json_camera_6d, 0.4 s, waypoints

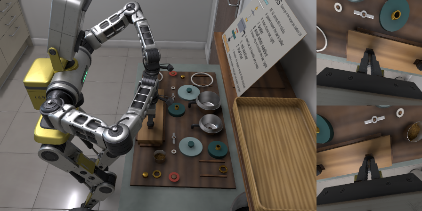R -34 64 1271, 0 71 70, -3 70 -71, 10. L -27 -68 1406, -1 71 70, -3 70 -71, 10. Base. Camera 1880, 1 -71 -70
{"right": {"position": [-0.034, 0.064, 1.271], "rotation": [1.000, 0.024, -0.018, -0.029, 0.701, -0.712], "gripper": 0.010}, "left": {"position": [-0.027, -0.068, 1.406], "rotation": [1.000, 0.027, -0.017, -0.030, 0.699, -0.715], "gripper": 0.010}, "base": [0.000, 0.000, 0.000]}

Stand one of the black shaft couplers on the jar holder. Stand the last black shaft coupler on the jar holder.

{"right": {"position": [-0.034, 0.070, 1.276], "rotation": [1.000, 0.023, -0.018, -0.029, 0.702, -0.711], "gripper": 0.000}, "left": {"position": [-0.028, -0.063, 1.413], "rotation": [0.999, 0.028, -0.017, -0.032, 0.698, -0.715], "gripper": 0.000}, "base": [0.000, 0.000, 0.000]}
